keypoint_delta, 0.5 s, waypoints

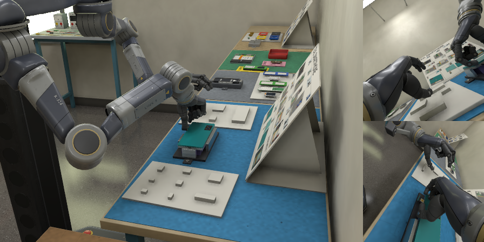R 5 494 1077, 6 100 4, 31 -6 95, 15, tips 16 25 106, 18 67 108, 7 44 74, -10 41 65, -22 39 59. L 61 449 1224, 78 41 -47, -35 91 22, 61, tips 15 -9 124, 24 -85 125, 7 -85 125, -10 -40 66, -21 -39 59. Base. Camera 528, -2 40 91, 100 4 0

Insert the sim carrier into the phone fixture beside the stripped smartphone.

R499497499501501506498501497t501501500i500500500m500500500r500500500l500500500 L500500500499504501502496499t500500500i500500500m500500500r500500500l500500500 B500500500
